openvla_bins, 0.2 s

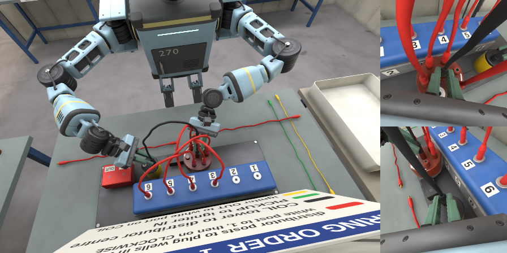R -154 130 687, 76 41 50, -11 84 -53, 15. L 31 93 694, -23 95 20, -93 -28 23, 14. Base. Camera 765, -4 -54 -84

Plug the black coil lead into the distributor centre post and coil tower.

128 128 128 128 128 128 66 128 128 128 129 128 128 66 128 128 128
